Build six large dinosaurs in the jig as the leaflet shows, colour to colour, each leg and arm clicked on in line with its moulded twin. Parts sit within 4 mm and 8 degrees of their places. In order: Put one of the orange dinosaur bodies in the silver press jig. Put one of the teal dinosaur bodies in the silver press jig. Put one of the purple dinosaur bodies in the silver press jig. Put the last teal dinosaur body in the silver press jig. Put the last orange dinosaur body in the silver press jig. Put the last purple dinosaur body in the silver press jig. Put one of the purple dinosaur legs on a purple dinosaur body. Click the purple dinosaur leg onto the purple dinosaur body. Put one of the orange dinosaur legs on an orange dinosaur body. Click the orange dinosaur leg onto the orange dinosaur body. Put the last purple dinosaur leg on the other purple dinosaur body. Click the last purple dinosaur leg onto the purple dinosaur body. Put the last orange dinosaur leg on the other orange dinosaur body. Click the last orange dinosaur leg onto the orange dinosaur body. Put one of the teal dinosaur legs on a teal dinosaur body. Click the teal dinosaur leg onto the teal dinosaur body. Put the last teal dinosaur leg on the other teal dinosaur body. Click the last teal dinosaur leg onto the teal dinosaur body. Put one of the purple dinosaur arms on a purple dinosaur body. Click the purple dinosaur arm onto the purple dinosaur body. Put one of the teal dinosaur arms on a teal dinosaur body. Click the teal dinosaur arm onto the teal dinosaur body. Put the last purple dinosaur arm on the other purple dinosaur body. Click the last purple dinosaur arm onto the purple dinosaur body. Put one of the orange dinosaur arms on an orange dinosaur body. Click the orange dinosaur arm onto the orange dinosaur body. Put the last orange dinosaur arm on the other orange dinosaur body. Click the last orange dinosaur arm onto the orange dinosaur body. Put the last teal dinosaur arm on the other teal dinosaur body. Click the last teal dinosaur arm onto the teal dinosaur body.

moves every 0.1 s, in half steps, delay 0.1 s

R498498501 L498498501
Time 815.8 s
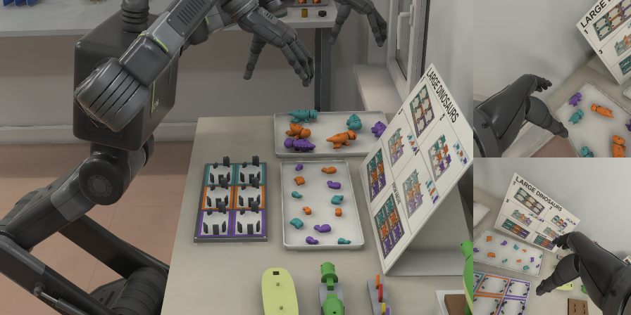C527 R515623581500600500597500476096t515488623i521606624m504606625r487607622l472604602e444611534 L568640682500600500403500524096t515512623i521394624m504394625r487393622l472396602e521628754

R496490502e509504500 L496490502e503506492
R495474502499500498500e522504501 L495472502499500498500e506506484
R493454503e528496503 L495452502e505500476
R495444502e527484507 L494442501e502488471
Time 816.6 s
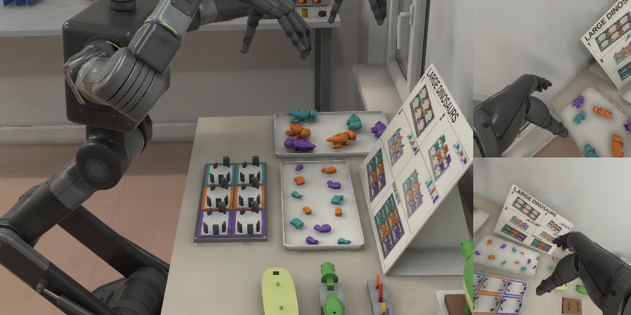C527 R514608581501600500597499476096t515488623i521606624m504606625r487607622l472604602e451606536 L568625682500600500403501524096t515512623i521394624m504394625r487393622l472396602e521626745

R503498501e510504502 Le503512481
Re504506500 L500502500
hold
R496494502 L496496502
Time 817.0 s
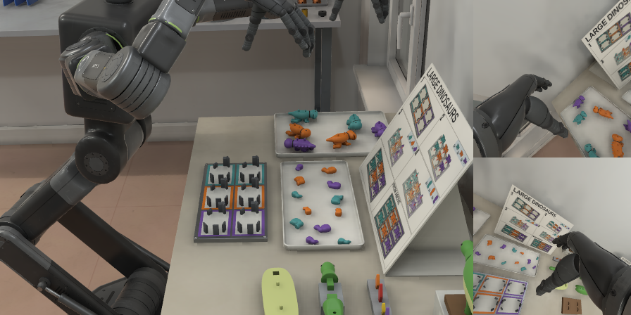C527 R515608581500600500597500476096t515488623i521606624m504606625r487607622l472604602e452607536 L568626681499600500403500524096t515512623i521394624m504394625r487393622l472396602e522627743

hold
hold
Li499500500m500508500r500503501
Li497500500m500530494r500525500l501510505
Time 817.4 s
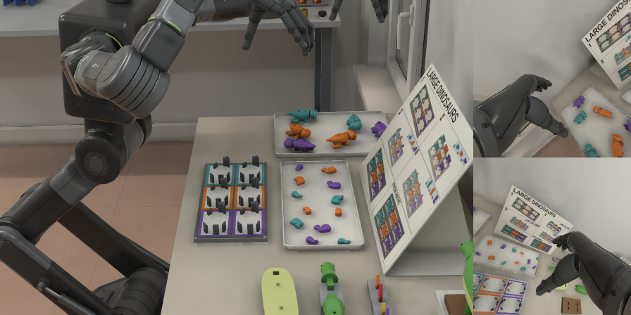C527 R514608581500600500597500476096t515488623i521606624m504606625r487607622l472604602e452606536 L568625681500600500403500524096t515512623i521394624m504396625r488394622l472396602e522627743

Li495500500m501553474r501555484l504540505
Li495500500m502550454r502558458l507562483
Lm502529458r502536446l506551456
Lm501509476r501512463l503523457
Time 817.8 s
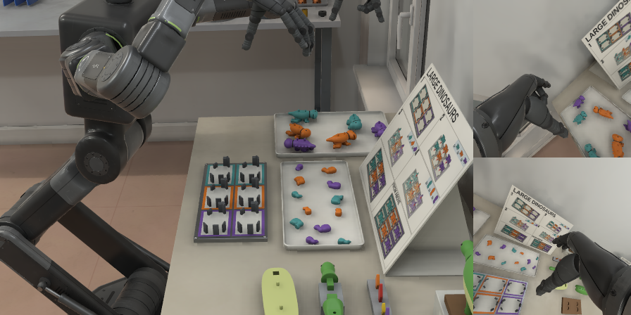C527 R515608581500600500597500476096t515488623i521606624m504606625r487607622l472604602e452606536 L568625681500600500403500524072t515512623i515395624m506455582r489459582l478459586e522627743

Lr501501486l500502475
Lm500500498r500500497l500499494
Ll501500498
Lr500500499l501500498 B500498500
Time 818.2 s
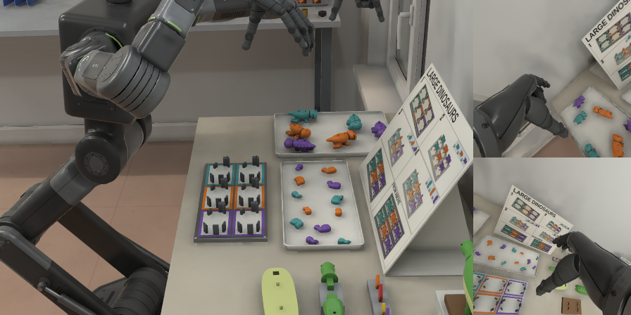C527 R515608581500600500597500476096t515488623i521606624m504606625r487607622l472604602e452606536 L568625681500600500403500524072t515512623i515395624m506457575r490460567l479462562e522627743

B498491500
B495480499
Ll500499499 B491468499
B489457499
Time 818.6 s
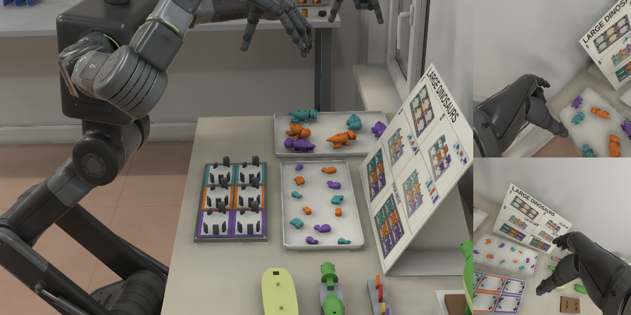C527 R513608577499600500597500476096t515488623i521606624m504606625r487607622l472604602e450606533 L566626678499600499403500524072t515512623i515395624m506456575r490460566l479462560e520627740

B487449498
B485442498
B484439498
B484437498
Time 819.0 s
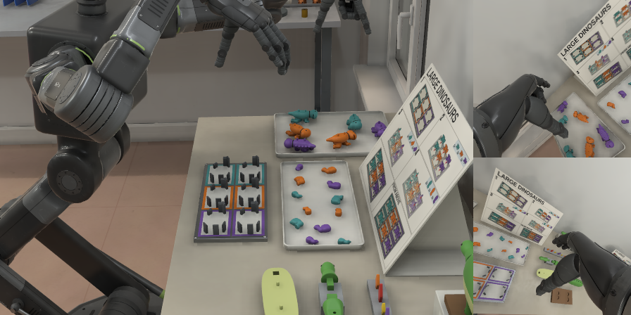C527 R501608555500600500597500476096t515488623i521606624m504606625r487607622l472604602e439606514 L555625655500600500403500524072t515512623i515395624m506456575r490460566l479461560e511627720

B484438498
B485443498
B487449499
B489457499
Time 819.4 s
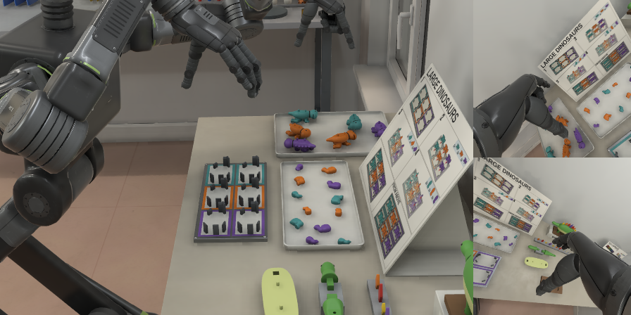C527 R486608529500600501597500475096t515488623i521606624m504606625r487607622l472604602e423606486 L541625629500600500403500525072t515512623i515395624m506456575r490460566l479461560e496627692

B491467499
B494478499
hold
hold
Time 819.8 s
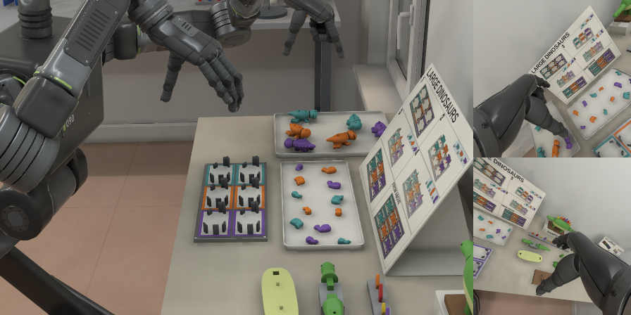C527 R481608519500600501597500475096t515488623i521606624m504606625r487607622l472604602e419606477 L536625619500600500403500525072t515512623i515395624m506456575r490460566l479461560e490627683

hold
hold
hold
hold
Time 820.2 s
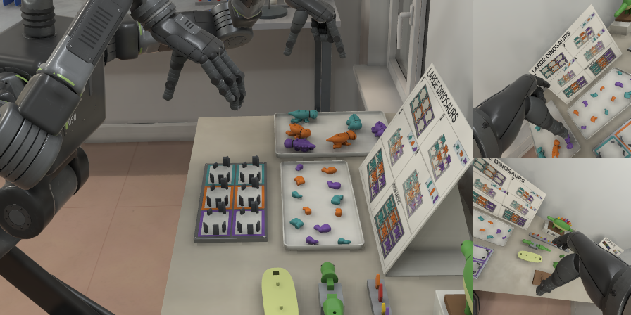C527 R482608521500600500597500475096t515488623i521606624m504606625r487607622l472604602e418606477 L536626621500600500403500525072t515512623i515395624m506456575r490460566l479461560e491627683

hold
hold
hold
hold
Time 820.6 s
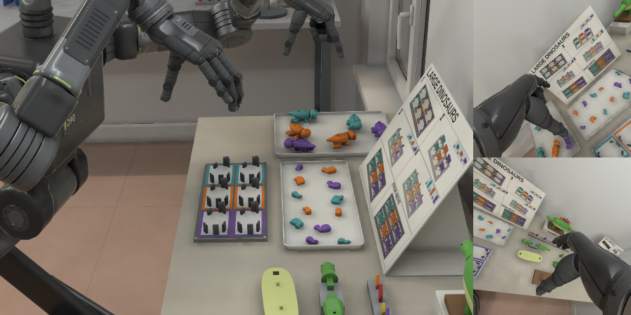C527 R481608520500600500597500475096t515488623i521606624m504606625r487607622l472604602e418606477 L536625620500600500403500525072t515512623i515395624m506456575r490460566l479461560e491627683

hold
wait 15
R496498500 L499500503i500502501
R486504489e477500493 L504514514500506500500t500494502i500512502e492502521
R476512476e454502481 L512530527500514500500t500489501i500517501e483508545
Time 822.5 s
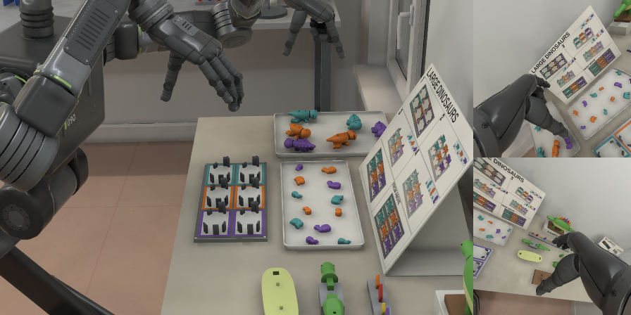C527 R481608520500600500597500475096t515488623i521606624m504606625r487607622l472604602e417606476 L537626621500600500404500526069t515511623i515399625m506456575r490460566l479461560e490628684

R459522457e432516471 L522554545500524500500t500489501e473526563
R447530445 L530570557500532500500t500489500i500510500
R438536436 L536584565500536500500t500489500
R437536434 L537584567497536499500t500488500i500506500e464556551
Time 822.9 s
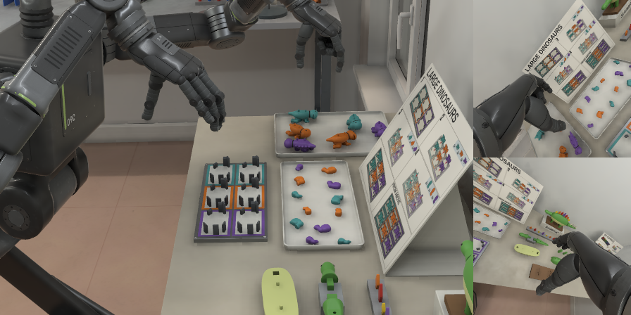C527 R471614509500600500597500475096t515488623i521606624m504606625r487607622l472604602e401611470 L542640632499600501411499545045t515496625i515415626m506456575r490460566l479461560e484634697

R436536432 L538584569497536499500t500490500i500504500
R436536432 L538586569499536498500t500497500i500504500
R439534433 L538584569500536500500t500497500i500502500
R443532438 L537584567500536500500t500496500i500506500m500500499r500500499
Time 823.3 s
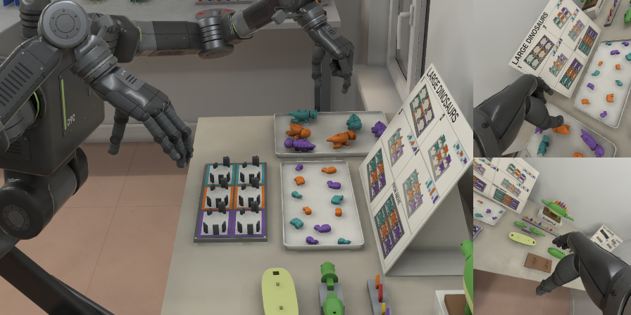C527 R460621497500600500597500475096t515488623i521606624m504606625r487607622l472604602e385617468 L549655643500600500423500564035t515488625i515420625m506456575r490460566l479461560e479642703

R454526451 L538584569500538500500t500500499i500501500m500500499
R467518466 L537584567499538498500t500499500i500499500m501500500
R484508483 L537586567499538498500t500501500m500500501
L535586563501536497500
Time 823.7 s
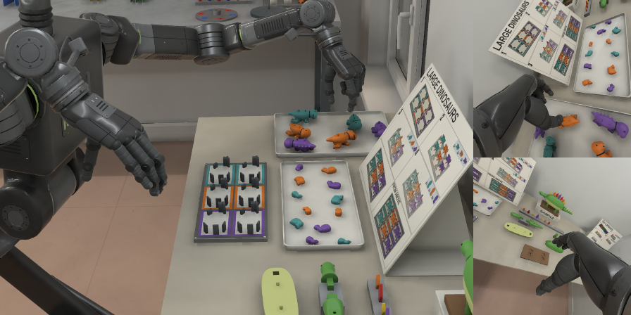C527 R452626487500600500597500475096t515488623i521606624m504606625r487607622l472604602e368622469 L558675659499600499445500584032t515486624i515421625m507456574r490460566l479461560e477648703

L528570547502526499500
L518556529502516499500
L507532515
L501514506
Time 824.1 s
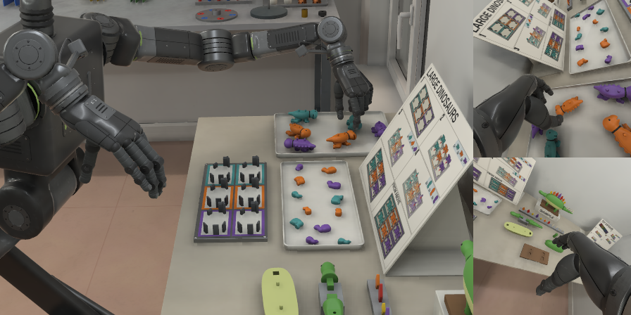C527 R452626487500600500597500475096t515488623i521606624m504606625r487607622l472604602e368622469 L562687665499600500456500590033t515486624i515421625m506456575r490460566l479461560e480649699

L498502501
L498500501500500500500
hold
hold
hold
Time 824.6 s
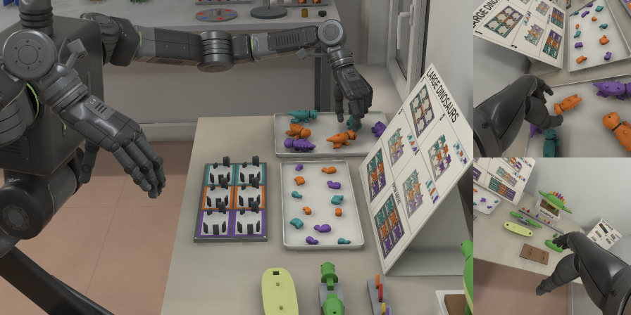C527 R452626487500600500597500475096t515488623i521606624m504606625r487607622l472604602e368622469 L562688666500600500457500590033t515486624i515421625m506456575r490460566l479461560e480650699

hold
hold
R496498502 L498496501
hold
L498496501
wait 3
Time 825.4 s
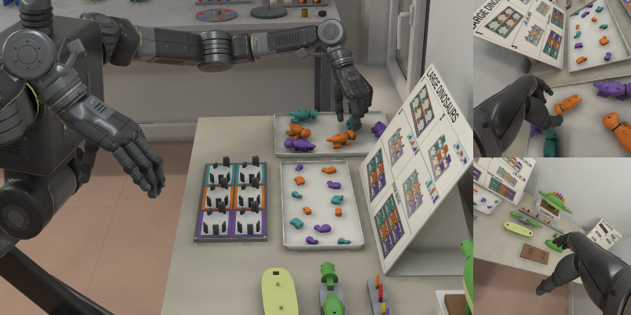C527 R452626487500600500597500475096t515488623i521606624m504606625r487607622l472604602e368622469 L562688666500600500457500590033t515486624i515421625m506456575r490460566l479461560e479650699

L498508501t500495500i500505500
L497518499
L497526499t500495500i500505500r500500501
L497528499t500496500i500505500
L498526501t500496500i500505500
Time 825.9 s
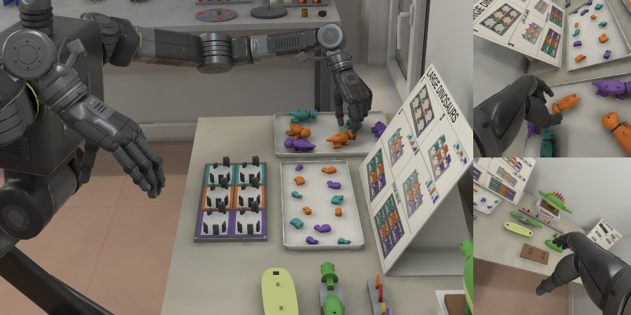C527 R452626487500600500597500475096t515488623i521606624m504606625r487607622l472604602e368622469 L562692666500600500457500590025t515481624i515426625m506456575r490460566l479461560e479652698

L498522501t500496500i500505500
L498512501t500496500i500505500
L500506500t500496500i500505500
L500502500t500495500i500506500
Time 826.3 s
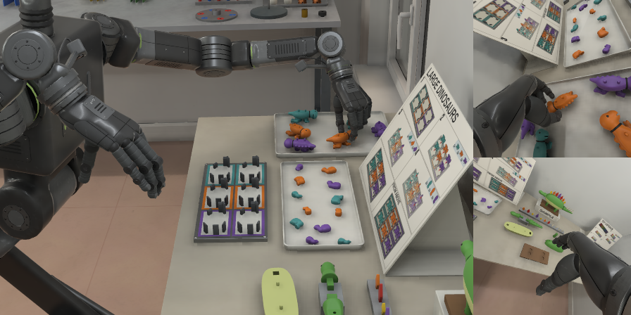C527 R452626487500600500597500475096t515488623i521606624m504606625r487607622l472604602e368622469 L562696666500600500457500590018t515477625i515432626m506456575r490460566l479461560e479653698

Lt500495500i500506500
L498498501t499495500i500506500
Lt499495500i500506500
Lt500495500
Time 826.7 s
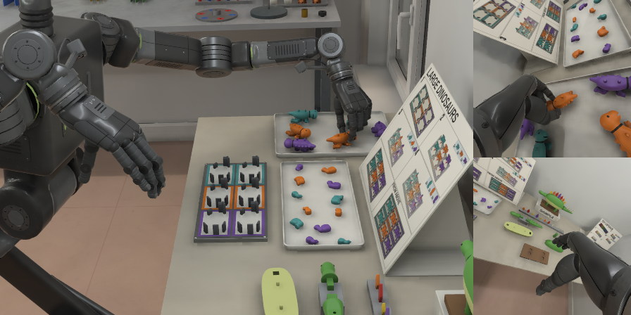C527 R452626487500600500597500475096t515488623i521606624m504606625r487607622l472604602e368622469 L562696665500600500457500590009t515471625i515438626m506456575r490460566l479461560e479653698

Lt501496499i501505499m500500499r500500499
Lt501492497i501509496m500500497r500500497l500500497
Lt501492497
L498496501t501488497i502511497m500500497r500500497l501500497
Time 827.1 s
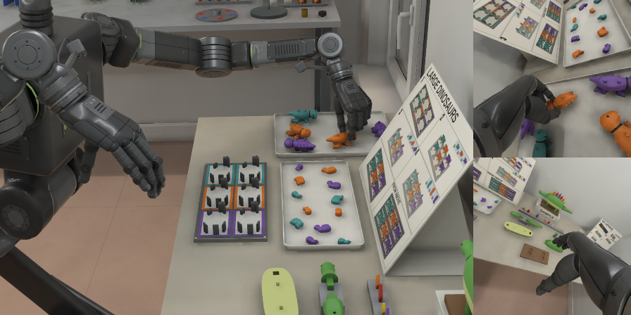C527 R452626487500600500597500475096t515488623i521606624m504606625r487607622l472604602e368622469 L562696665500600500457500590008t515471624i516440625m506456573r490460564l479461558e479653698

L498492501m500500497r500500497l501499498
L498480501m500500497r500500497l501499498
L497464499500502500500i502512496m500500497r500500497l500500498
L489442490500510500500m500500497r500500497l500500498
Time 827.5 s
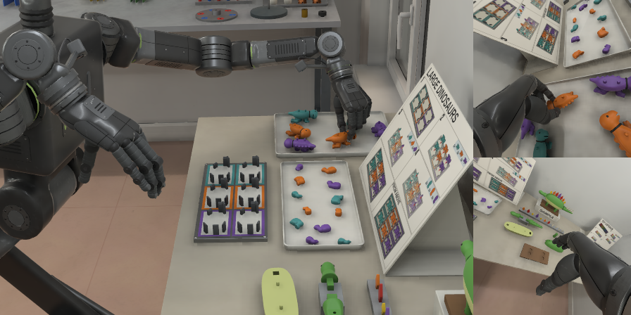C527 R452626487500600500597500475096t515488623i521606624m504606625r487607622l472604602e368622469 L562694666500600500457500590007t515470624i516440626m506456569r490460561l479460555e479652698

L476430476500522500500m500500497l500500498
L453446449500544500500m500500497r500499498l500499498e506484499
L431476426500564500500e507498490
L419496414500576500500t501487496i501512496m500500497r500499498l500499498
